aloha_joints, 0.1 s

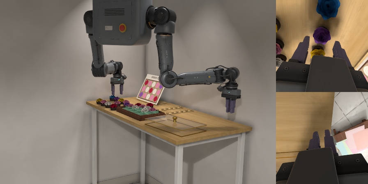R joints -6 2 54 102 30 -102 -68, 201 -590 887, 0 0 -100, -28 -96 0, 16. L joints 10 2 20 84 -20 -94 62, 472 370 852, 0 0 -100, 89 -45 0, 60. Torso joints 553. Base. Camera -1684 -1130 1299, 84 51 -16, 52 -85 1
[0.171, 0.037, 0.356, 1.463, -0.347, -1.640, 1.090, 0.64, -0.098, 0.039, 0.951, 1.780, 0.532, -1.779, -1.188, 0.17, 0.553, 0.000, 0.000, 0.000]

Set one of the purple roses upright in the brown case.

[0.178, 0.042, 0.356, 1.455, -0.345, -1.637, 1.090, 0.64, -0.099, 0.039, 0.951, 1.780, 0.532, -1.779, -1.188, 0.17, 0.553, 0.000, 0.000, 0.000]
